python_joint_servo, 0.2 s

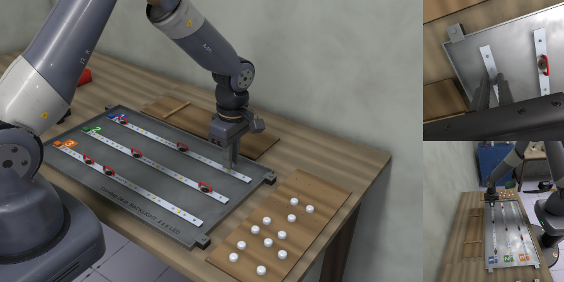R joints 16 49 88 0 43 -106, 508 -131 35, 1 0 -100, -100 1 -1, 16. Torso joints 533. Base. Camera -194 -599 640, 67 50 -55, 60 -80 1
arm.servo_j([0.285, 0.854, 1.530, 0.001, 0.749, -1.848])
arm.gripper.move(0.016)
torso.move(0.533)
base.move(0.000, 0.000, 0.000)

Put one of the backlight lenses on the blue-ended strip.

arm.servo_j([0.277, 0.871, 1.537, 0.006, 0.725, -1.843])
arm.gripper.move(0.000)
